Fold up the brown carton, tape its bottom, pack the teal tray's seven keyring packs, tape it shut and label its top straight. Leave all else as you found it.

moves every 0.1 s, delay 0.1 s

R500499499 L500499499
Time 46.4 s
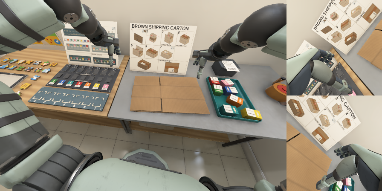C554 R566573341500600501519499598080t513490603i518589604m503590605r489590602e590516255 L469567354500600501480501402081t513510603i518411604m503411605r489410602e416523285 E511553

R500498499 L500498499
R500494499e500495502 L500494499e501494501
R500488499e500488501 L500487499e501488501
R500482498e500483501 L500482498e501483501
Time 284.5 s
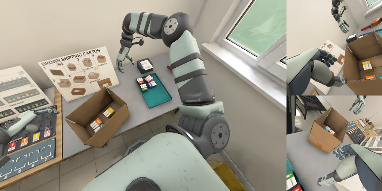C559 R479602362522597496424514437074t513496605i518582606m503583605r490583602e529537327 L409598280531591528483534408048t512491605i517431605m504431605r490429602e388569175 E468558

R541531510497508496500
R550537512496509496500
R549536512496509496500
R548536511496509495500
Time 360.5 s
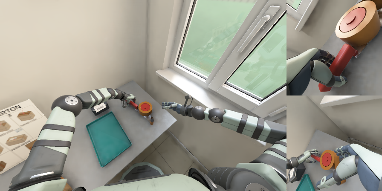C550 R536628338402515513520564574080t512490603i518589604m504590605r489590602e623578266 L479662367500600500424500435048t513491605i517430606m503430605r489430602e431576299 E493549

hold
Lt500495500i500505500m500505500r500505500
Lt500496500i500505500m500505500r500505500
Lt500496500i500506500m500505500r500505500
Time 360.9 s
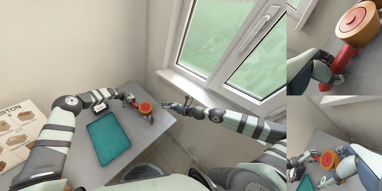C550 R536628338402515513520564574080t512490603i518589604m504590605r489590602e623578266 L479662367500600500424500435035t513484605i517436606m503437605r489437602e431576299 E493549

Lt500496500i500506500m500505500r500505500
Lt500496500i500506500m500505500r500505500
Lt500495500i500506500m500505500r500505500
Lt500495500i500507500m500505500r500505500
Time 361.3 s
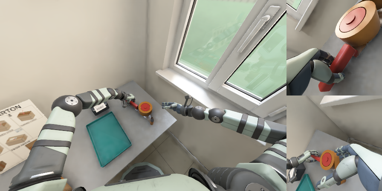C550 R536628338402515513520564574080t512490603i518589604m504590605r489590602e623578266 L479662367500600500424500435025t513480605i517443606m503442605r489442602e431576299 E493549

Lt500495500i500502500m500505500r500505500
Lt500500499m500505500r500505500
Lm500505500r500505500
Lt500492498i500507498m500502499r500505500
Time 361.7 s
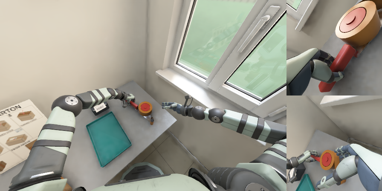C550 R535628338402515513520564574080t512490603i518589604m504590605r489590602e623578266 L479662367500600500424500435020t513479605i517444606m503447606r489448602e431576299 E493549

Lt502475492i500516495m501505497
Lt504462482i499523490m501509495
Lt505458478i499525489m501511495r501507497
Lr501508497
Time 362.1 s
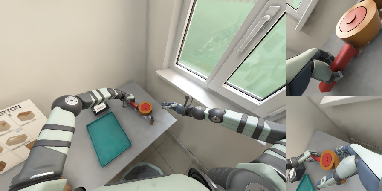C550 R536628338402516513520564574080t512490603i518589604m504590605r489590602e623578266 L479662367500600500424500435016t515476604i522447606m504449605r489451603e431576299 E493549

Lt503460478
hold
Lm500511495
hold
hold
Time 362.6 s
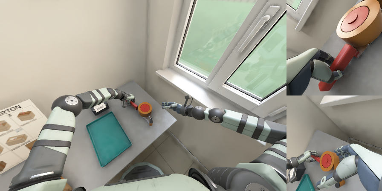C550 R536628338402515513520564574080t512490603i518589604m504590605r489590602e623578266 L479662367500600500423500436016t513476604i517447606m503449605r489451603e431576299 E493549

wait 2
L502487496506500503500e493491498
L505475493512501505500r502509496e488477496
L506471490517502503500e482476493
L506473488519502499500
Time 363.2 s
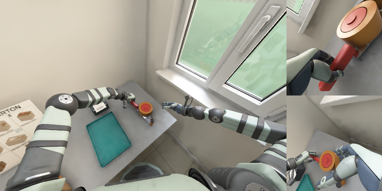C550 R536628337402516513520564574080t512490603i518589604m504590605r489590602e623578265 L480657366496600509423502436015t514475604i517446606m503448605r489451603e428571297 E493549

R499499499 L506474487520503496500
R498501499 L506475486521504495500
R498506499 L505479486521505495500
R498510499 L503482485520506495500
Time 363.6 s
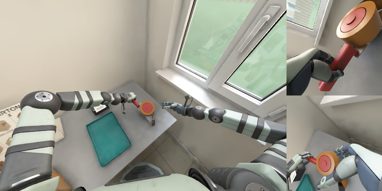C550 R535628338402515513520564574080t512490603i518589604m504590605r489590602e623578266 L483646362500593538421523444015t514475604i517446606m503448605r489451603e418565293 E493549

R497513498 L502483485520507494500
R496514498 L502484485520507494500
R496514499 L501484485520507494500e485521492
R497514498e496507508 L501485486518507494500e486522493
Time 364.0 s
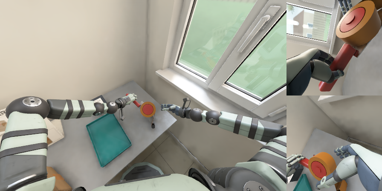C550 R534634338402516513520564574080t512490603i518589604m504590605r489590602e622579269 L485638357512577563419544461015t514475604i517446606m503448605r489451603e410568289 E493549

R498509498 L500490491512504496500e492514496
hold
R500499499500500501500
hold
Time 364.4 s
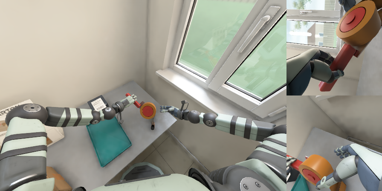C550 R534638337402516513520564574080t512490603i518589604m504590605r489590602e621581270 L485634353520564574419554475015t514475604i517446606m503448605r489451603e406574287 E493549

hold
R499499499 Lt503462479i499526488
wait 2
R499498499
hold
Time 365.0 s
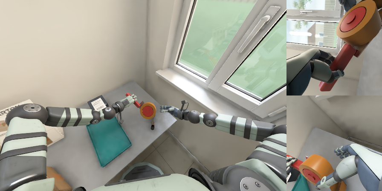C550 R534638337402515513519564574080t512490603i518589604m504590605r489590602e621581270 L485633354520564574420554475016t514475604i519446606m503448605r490451603e406574287 E493549

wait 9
Lt502462479r501510495
hold
hold
hold
L500499498501500500500
hold
hold
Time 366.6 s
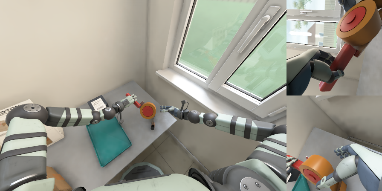C550 R534638337402515513519564574080t512490603i518589604m504590605r489590602e621581270 L485634353520564574420554475016t514476604i519446606m503449605r489451602e406574287 E493549

hold
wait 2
R490502498498500499500
R480505499496499499500
R476505500496499499500
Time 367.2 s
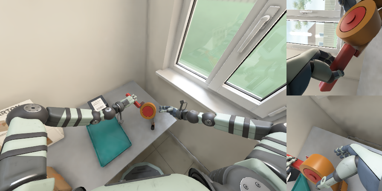C550 R531639337402516512520566573080t512490603i518589604m504590605r489590602e620581272 L485634353520564574420554475016t514476604i519446606m503449605r489451602e406574287 E493549

R476505501
R476504501 L499498499
R478503500
R486501500
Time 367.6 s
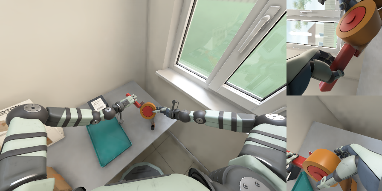C550 R521641338402517511519568571080t512490603i518589604m504590605r489590602e615582281 L485634353520564574420554475016t514476604i519446606m503449605r489452602e406574287 E493549

hold
Lt501462479
hold
hold
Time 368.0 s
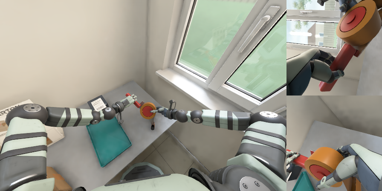C550 R518641338402516511520568571080t512490603i518589604m504590605r489590602e613583284 L485633353520564574420554475016t514476604i519446606m503449605r489452602e406574287 E493549

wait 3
Rt500508501i500494501m500497500r500497500
Rt500510501i500492501m500495500r500495500
Ri500493501
Rt500506500i500494500m500495500r500496500
Rt500506500i500495500m500495500r500496500
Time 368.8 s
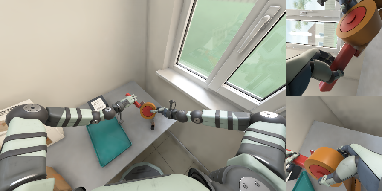C550 R518641338402516511520568571071t513499604i518581605m504585605r489585602e613583284 L485633353520564574420554475016t514476604i519446606m503449605r489452602e406574287 E493549

Rt500506500i500495500m500495500r500496500
Rt500507500i500495500m500495500r500496500
Rt500507500i500495500m500495500r500496500
Rt500506500i500495500m500495500r500496500
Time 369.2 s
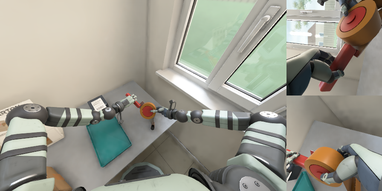C550 R518641338402516511520568571058t513506604i518574605m504579605r489580602e613583284 L485633353520564574420554475016t514476604i519446606m503449605r489452602e406574287 E493549

Rt500505500i500495500m500495500r500496500 Lt500462480i497526487r502511495
Rt500505500i500495500m500495500r500496500
Rt500499500i500495500m500495500r500495500
Rt500506500i500497500m500499500r500494500
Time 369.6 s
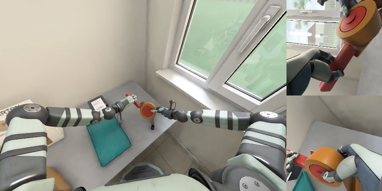C550 R518641338402516511520568571049t513510604i518570605m504574605r489575602e613583284 L485633353520564574420554475016t514476604i519447606m503449605r490452602e406574287 E493549

Rt502524496i500488499m500495499r500493500
Rt504540487i499480496m500490498r500495500
Rt505543484i499477495m500488498r500494500
Rt505543483i499475494m500486498
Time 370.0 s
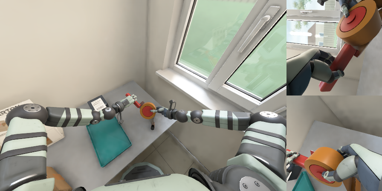C550 R518641338402516511519567571046t513513604i517568605m504573605r489574602e613583284 L485633353520564574420554475016t514476604i519447606m503449605r490452602e406574287 E493549

hold
Rt504542483
Ri500474494
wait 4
R500500499
hold
hold
Lt499477491i498515494m500506497r500506497
Lt500498500i500502500m500501500r500501500
Lt500501500i500499500m500499500r500499500
hold
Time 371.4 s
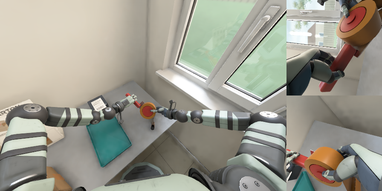C550 R518641338402516511519568571045t513513605i518568605m504573605r489574603e613583284 L485633353520564574420554475019t515479605i519446606m503448605r490451603e406574287 E493549

Lt500499500i500499500m500499500r500499500
Lt499500500i500499500m500498500r500498500
R500498499 Lt499503499i500496500m500495500r500495500
L500500499t499505499i500493499m500492500r500489500
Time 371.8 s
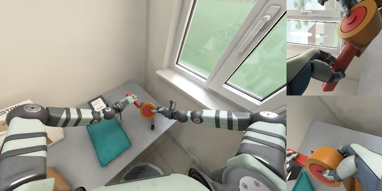C550 R519642338402517511520568571045t514513605i518569605m503573605r489573603e613583284 L485633353520564574420554475022t515480605i519444606m503447605r490449602e406574287 E493549

Lt498508499i499491499m500490500r500488500
Lt498511499i499490499m500489500r500487500
Lt498511500i499490500m500489500r500488500
Lt499507500m500492500r500490500
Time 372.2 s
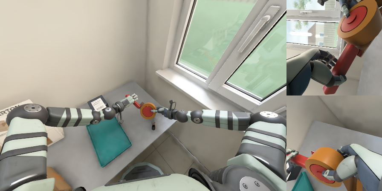C550 R519642338402517511520568571045t513513605i518569605m503573605r489574602e613583284 L485633353520564574420554475043t513489604i518434605m503435605r490435603e406574287 E493549

Lt500503500i500496500m500495500
Lt501500500
hold
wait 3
R500497500499499501500 L496487487499500501500t500502500i500498500m500498500r500498500
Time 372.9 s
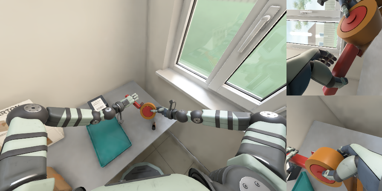C550 R519642338402517511520568571045t513513605i518569605m503573605r489574602e613582284 L485634353520564574420554475053t513494604i518428605m503428605r490427603e406574287 E493549

R501495503499496502500t503542483r501493499 L493475477499500502500t500505500i500494500m500494500r500495500
R501490508498492503500 L492470480498500504500t500509500i500491500m500491500r500491500
R501486512497489504500 L494471488496501506500t500509500i500491500m500491500r500491500
R502483517495485506500 L495473497494501508500
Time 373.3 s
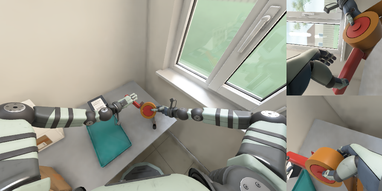C550 R519639341401514502512570570045t512513605i518569605m503573605r489574602e613580285 L483624347517567573417550474066t513500604i518421605m503421605r490421603e401561282 E493549

R504481519494483506500 L496476502494500509500
R503486512497489504500 L497484502496499506500
hold
hold
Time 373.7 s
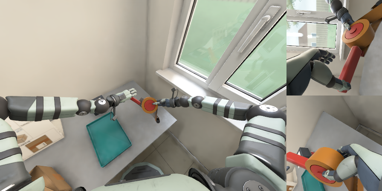C550 R520633346402508483494574567045t512513605i518569605m503573605r489574602e610578288 L481616347510573568413539471075t513504604i518417605m503417605r490417603e402550278 E493549

R499498498
hold
hold
R500499499499500501500 L500500499
